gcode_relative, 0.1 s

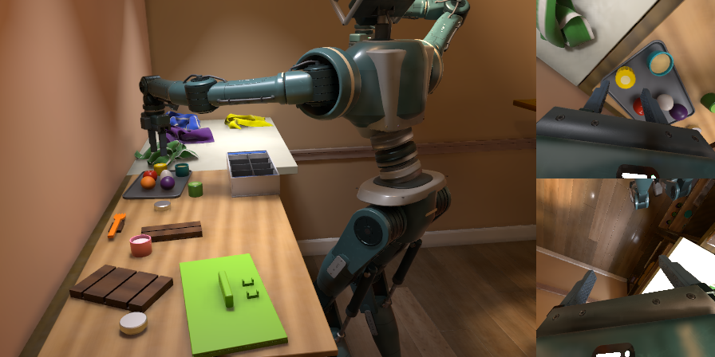R 296 -293 1160, 0 0 -100, 0 100 0, 110. L 602 384 939, 0 0 -100, -100 6 0, 55. Base. Camera -722 1138 1332, 69 -65 -32, -69 -72 -2

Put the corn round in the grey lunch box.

T2 G91 G1 X0.1 Y0.0 Z-4.9
